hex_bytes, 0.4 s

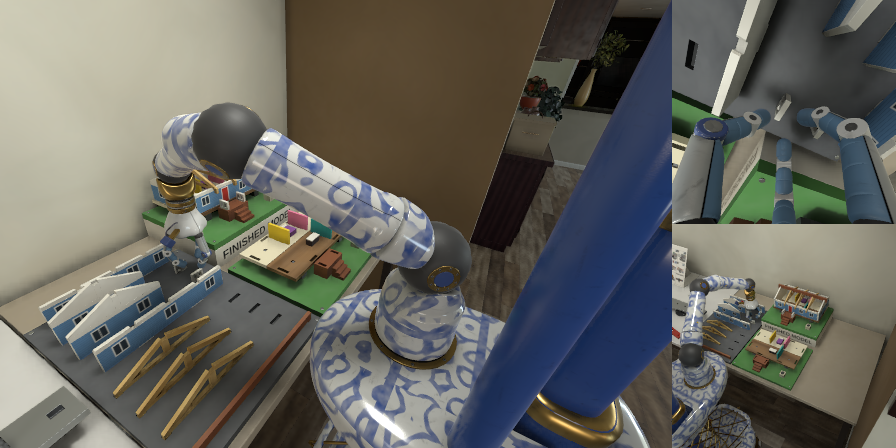R -332 497 617, 0 100 0, -87 0 49, 34, tips 0 -25 146, 21 12 146, -22 13 147. Base. Camera 558, 3 51 86, 100 -7 0

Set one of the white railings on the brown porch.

81980C83E8017FF7F4C29800810807800800800800800800800800800
